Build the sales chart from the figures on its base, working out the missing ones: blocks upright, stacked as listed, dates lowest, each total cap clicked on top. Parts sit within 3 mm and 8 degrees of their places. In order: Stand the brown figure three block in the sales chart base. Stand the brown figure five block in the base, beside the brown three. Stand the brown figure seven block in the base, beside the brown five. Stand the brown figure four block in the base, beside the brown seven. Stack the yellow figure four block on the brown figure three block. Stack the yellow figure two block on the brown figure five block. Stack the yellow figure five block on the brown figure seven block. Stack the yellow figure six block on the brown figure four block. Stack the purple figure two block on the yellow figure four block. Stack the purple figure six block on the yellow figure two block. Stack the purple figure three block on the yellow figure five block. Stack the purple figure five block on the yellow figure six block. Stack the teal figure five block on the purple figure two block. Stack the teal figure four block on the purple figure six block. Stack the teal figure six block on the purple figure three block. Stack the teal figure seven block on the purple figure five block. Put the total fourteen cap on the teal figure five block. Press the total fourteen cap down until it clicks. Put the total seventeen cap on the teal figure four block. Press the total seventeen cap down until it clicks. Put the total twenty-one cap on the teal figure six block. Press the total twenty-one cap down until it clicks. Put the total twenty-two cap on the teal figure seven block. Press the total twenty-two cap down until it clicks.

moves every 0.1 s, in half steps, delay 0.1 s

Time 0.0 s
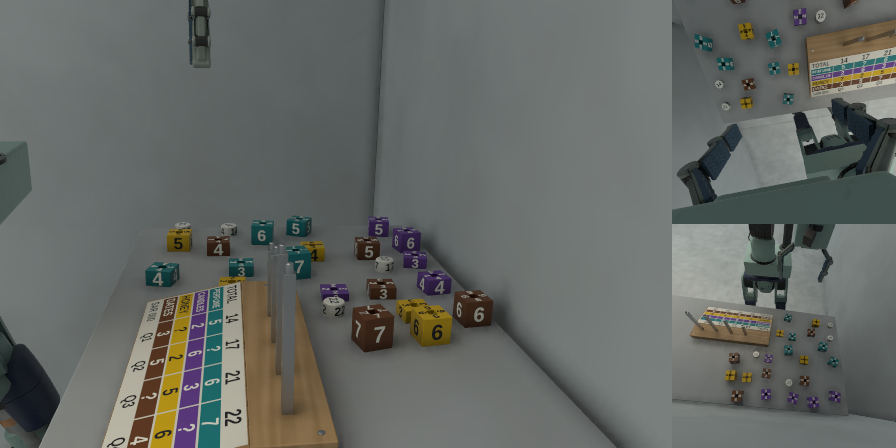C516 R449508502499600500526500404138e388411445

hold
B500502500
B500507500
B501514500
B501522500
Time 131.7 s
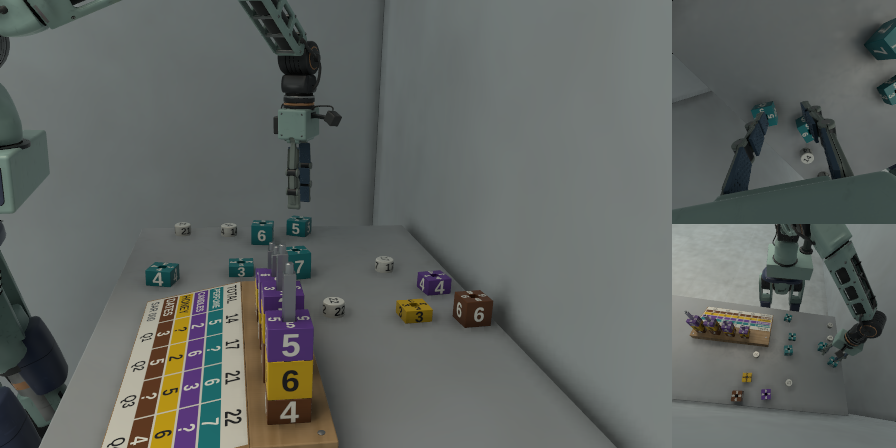C516 R487576569500600500473500404058e450463501

R498516548502504502500
R501510530
R499504516
R501502506
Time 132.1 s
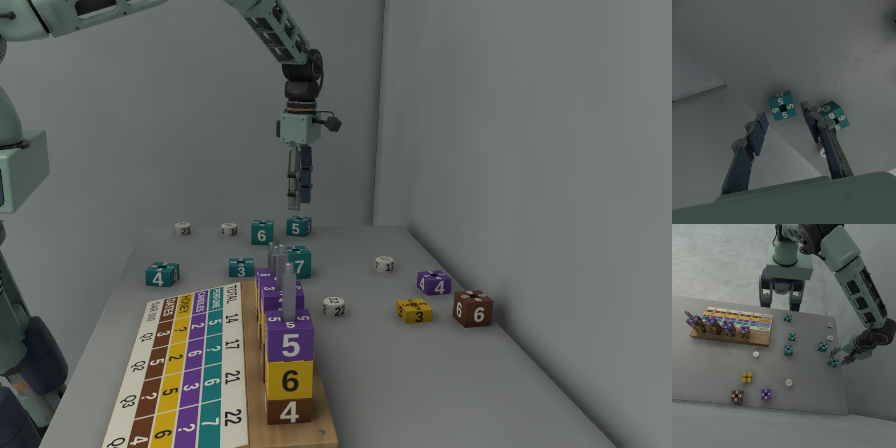C516 R486578577499600500472500404058e450468507

hold
hold
hold
R500502498
R500510498
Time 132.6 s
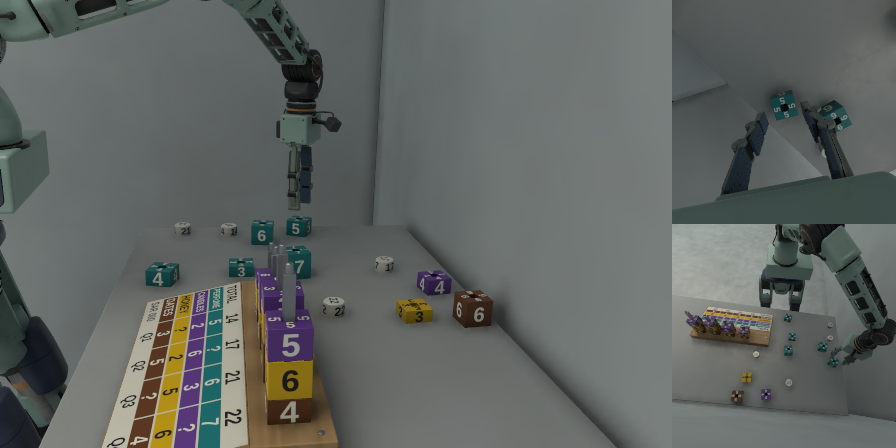C516 R486578577500600501472501404058e450468507

R500526500500498500500
R498542500
R498548500
R500544500500500500474
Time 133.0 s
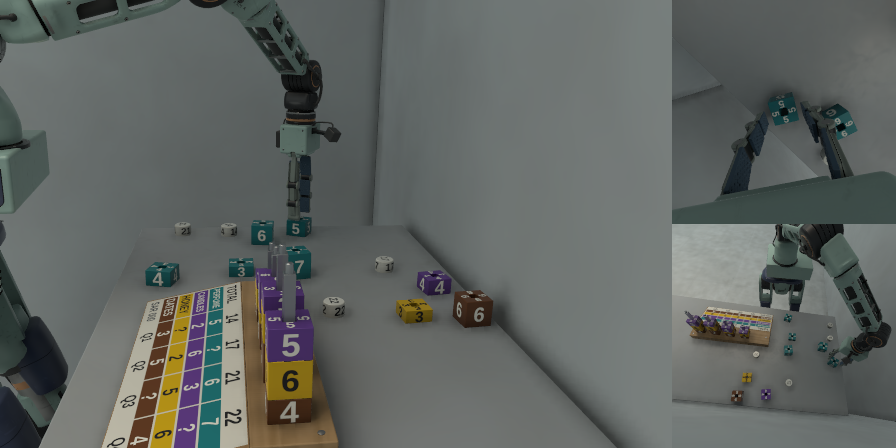C516 R486586577499600500473500404058e451473508

R502528500
R500514500
R500504500
hold
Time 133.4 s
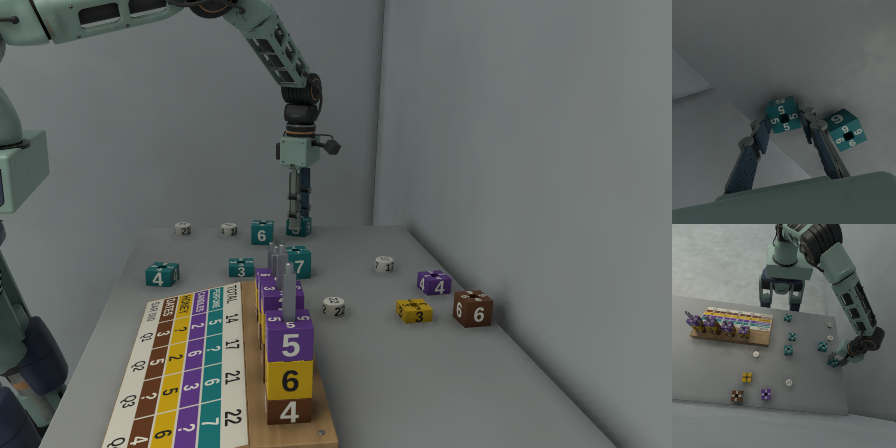C516 R486590576500600500473500404043e452475509

hold
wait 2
R500498500
R500492498
R499476490500498500500e502484482
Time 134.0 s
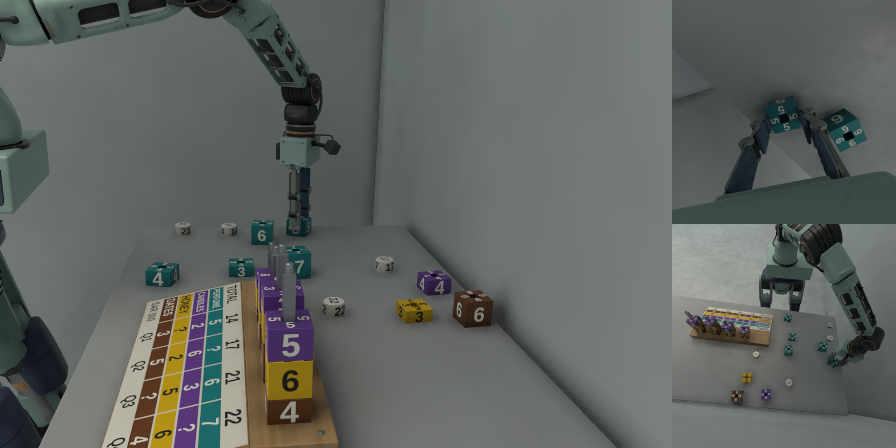C516 R486590576499600500473500404043e451474509

R500460476
R499448450500496502500
R500442430500492502500
R498446410500490500500
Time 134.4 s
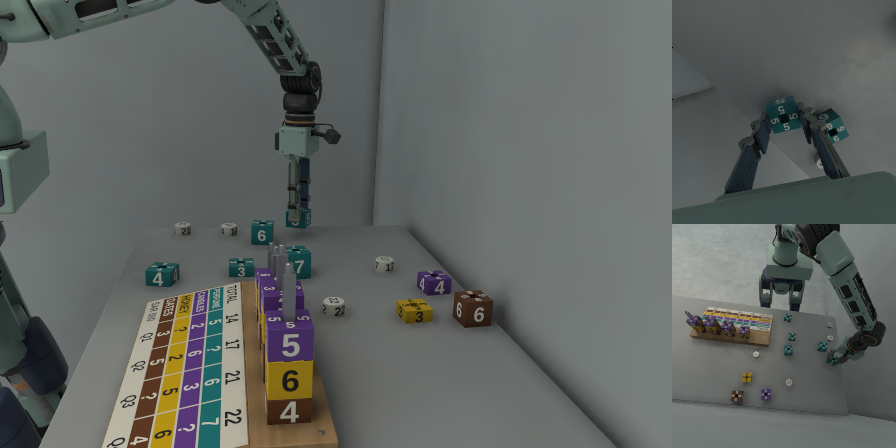C516 R486583571500600501474501403043e452468503

R497454400498490500500
R498462394498490502500e488446415
R498466392498490502500e488456413
R500470390498490502500
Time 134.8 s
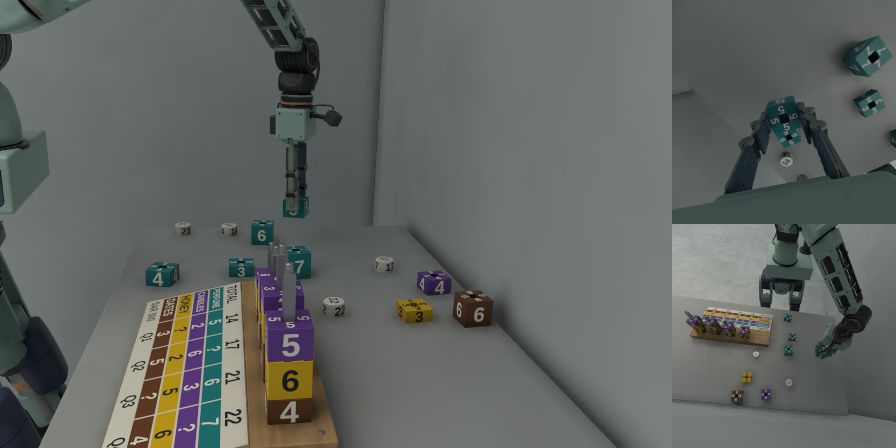C516 R486571547500600501483501402043e448451481

R498470390498488502500
R498472392498488502500
R498472390498490500500e467464423
R498470390500490500500
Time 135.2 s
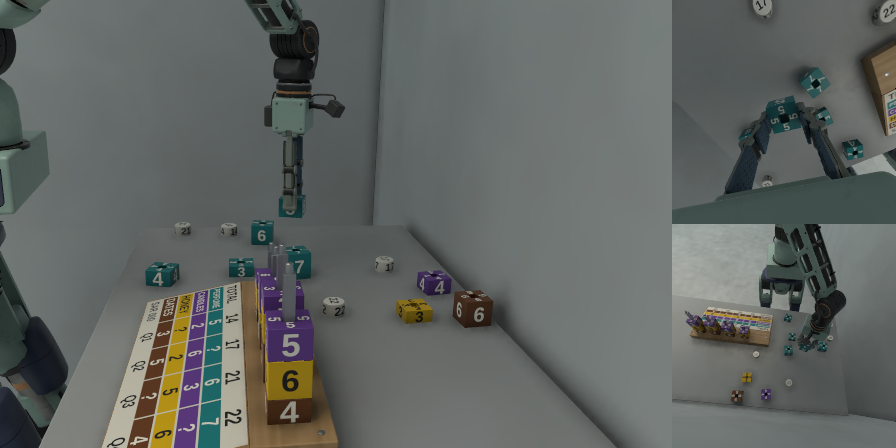C516 R486565523500600501491501400043e442442464

R500470390500490500500
R498470392498490502500
R498472392498490502500e456478438
R498470390498488500500e454482436
